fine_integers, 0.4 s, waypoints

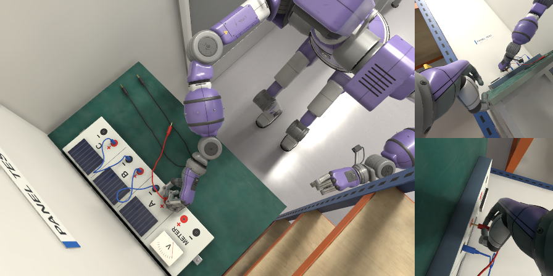R 778 -12 73, 82 -44 -36, 49 87 5, 0, tips 16 35 106, 19 55 108, 7 45 62, -10 44 56. L 405 280 43, 74 -34 -57, -52 25 -82, 11, tips 18 -29 106, 18 -66 107, 6 -43 74, -10 -40 66. Base. Camera 755 173 1123, -20 -22 -96, -72 69 -1
77838,-1246,7282,5304,18719,-2899,41,1594,3508,10597,1864,5549,10775,676,4548,6211,-1012,4381,5557,40475,28007,4270,-12966,20387,-10568,1073,1778,-2857,10639,1775,-6553,10732,644,-4308,7440,-1005,-4001,6612,0,0,0

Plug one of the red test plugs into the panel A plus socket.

77890,-1115,7270,5296,18739,-2891,0,2295,5985,8914,2473,3346,9077,678,4546,6220,-1010,4378,5565,40577,28021,4232,-12975,20393,-10565,1112,1780,-2811,10626,1772,-6558,10727,641,-4308,7448,-1004,-4008,6660,3,-19,1
